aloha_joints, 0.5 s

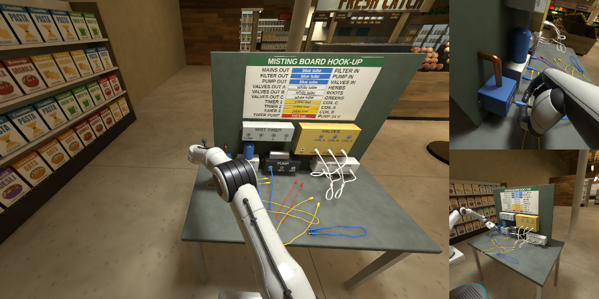R joints -28 55 66 -71 81 127, 789 189 857, 41 0 -91, -2 -100 0, 0, tips 25 51 154, 27 79 157, 10 64 89, -14 61 79, -32 59 72. Torso joints 502. Base. Camera 30 162 1584, 80 3 -59, 4 -100 0
[-0.491, 0.956, 1.153, -1.231, 1.405, 2.211, 0.00, 0.025, 0.051, 0.154, 0.027, 0.079, 0.157, 0.010, 0.064, 0.089, -0.014, 0.061, 0.079, -0.032, 0.059, 0.072, 0.502, 0.000, 0.000, 0.000]

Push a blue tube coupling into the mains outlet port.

[-0.495, 0.931, 1.219, -1.271, 1.325, 2.321, 0.00, 0.028, 0.073, 0.142, 0.030, 0.059, 0.145, 0.010, 0.064, 0.089, -0.015, 0.061, 0.079, -0.031, 0.059, 0.072, 0.502, 0.000, 0.000, 0.000]
